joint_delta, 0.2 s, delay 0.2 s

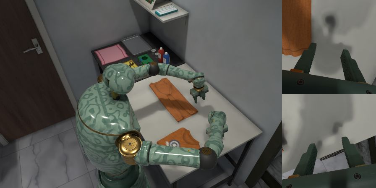R joints 104 35 -105 87 -119 83 -60, 594 -199 876, 18 0 -98, 98 0 18, 48. L joints 96 13 -94 55 -125 91 106, 663 113 874, 17 0 -99, 99 0 17, 48. Torso joints 262. Base. Camera 20 -756 1990, 18 69 -70, 94 -33 -8

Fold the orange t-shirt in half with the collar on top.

R500499500500499501506488 L500500500501501500496488 B500500500
